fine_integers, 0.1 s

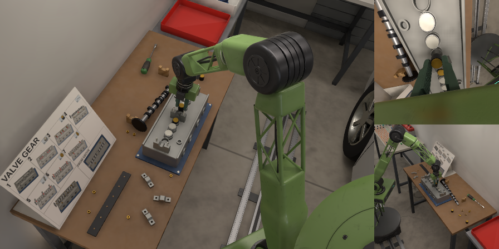R 730 62 134, 0 0 -100, -74 -67 0, 24. Base. Camera -2 524 1205, 48 -33 -81, -44 -89 11
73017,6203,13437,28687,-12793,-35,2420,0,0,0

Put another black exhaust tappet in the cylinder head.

72987,6198,13251,28693,-12798,-22,1320,-1,12,1
